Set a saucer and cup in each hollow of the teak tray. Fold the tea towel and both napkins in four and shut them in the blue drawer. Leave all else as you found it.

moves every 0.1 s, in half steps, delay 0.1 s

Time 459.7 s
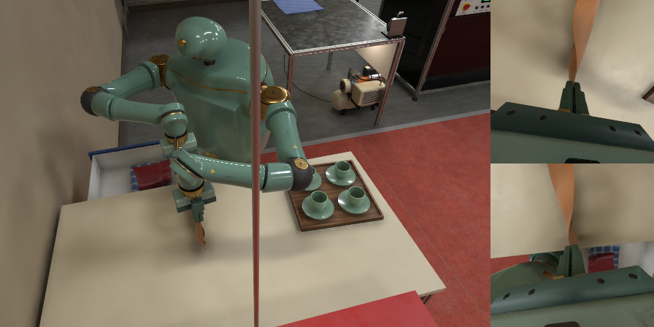C544 R442710460500600500406499467002e373657485 L458710406501600500594500533002e528671412

R528494516500514500500 L503494501500514500500
R518496510500510500500 L503496501500510500500
R509498506
hold
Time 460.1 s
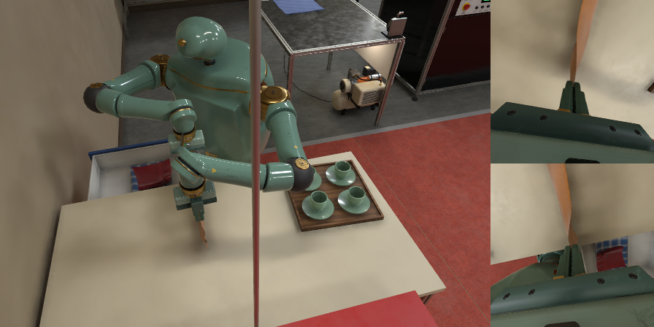C544 R446710462499600500403499475002e377653484 L458709406500600500597500525002e529671413

R501498502
hold
hold
hold
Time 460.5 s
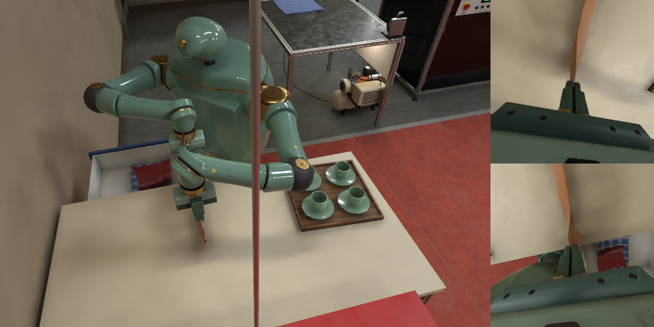C544 R447709462499600500403500476002e377653483 L458709406501600500597500524002e529671413

hold
hold
hold
hold
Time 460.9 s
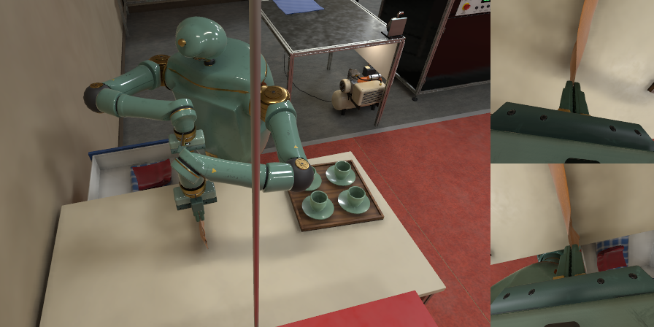C544 R447709462499600500403499476002e377653483 L458709406501600500597500524002e529671413

hold
hold
hold
hold
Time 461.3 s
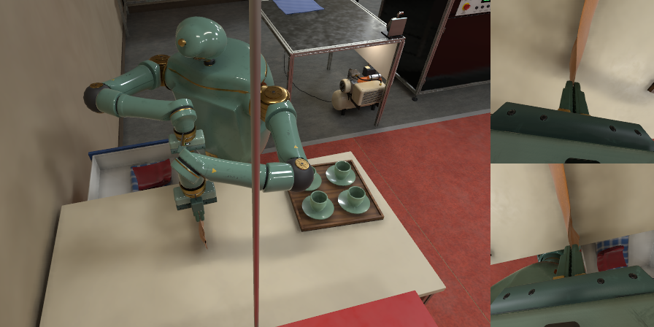C544 R447709462499600500403499476002e377653483 L458709406501600500597500524002e529671413

R495504499 L496504500
R486512497 L487510498
R479518496499500498500 L479518496501500502500
R476520496e477530509 L475522497
R474522495 L474522495e472526501
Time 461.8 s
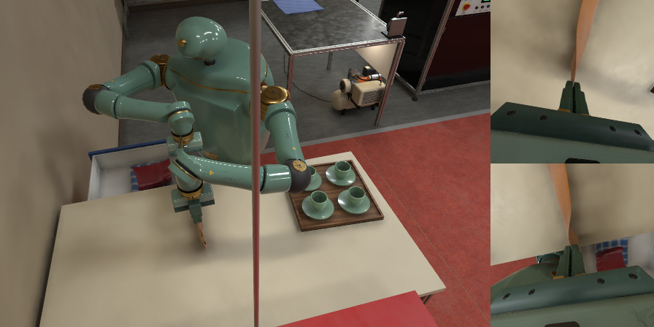C544 R445711462500600500403500476002e375655484 L456711405500600500597500524002e527673412

R473522493 L472520496
R471520494 L471522494
R471518494 L470520493
R471520494 L471520494
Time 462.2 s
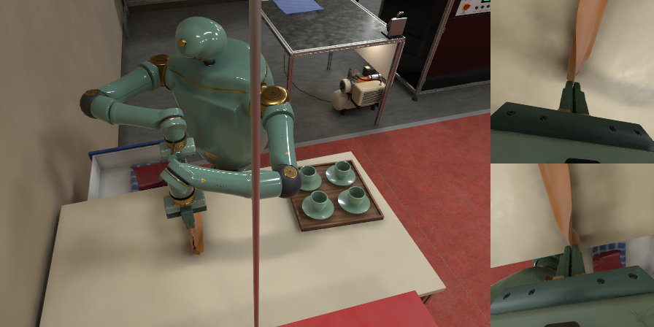C544 R438716460500600500403500476002e370661487 L450716404500600501597500524002e521678412

R473522493 L474520495
R474524495 L475522494
R475524497 L475524494
R475524497 L475526494
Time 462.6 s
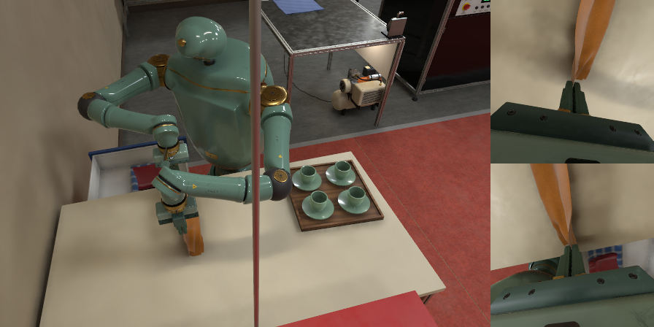C544 R432721459500600500403500476002e366666489 L444721402500600501597500524002e515681413

R476526496 L476526496
R475526494 L476526496
R475526494 L476524496
R475526494 L476524496
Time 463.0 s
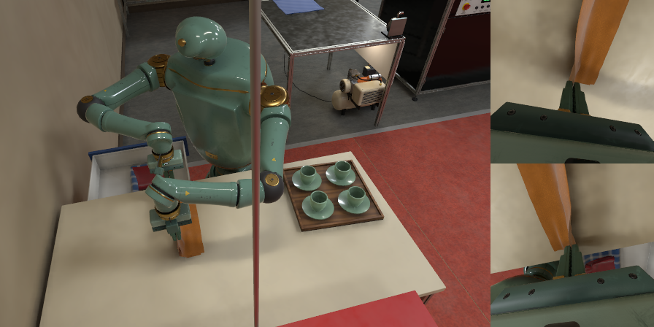C544 R427727457500600500403500476002e363670492 L438727401500600501597500524002e509685414

R476526496 L476526496
R476524496e488528514 L475526494
R475524497 L475526494
R474524495 L476524496
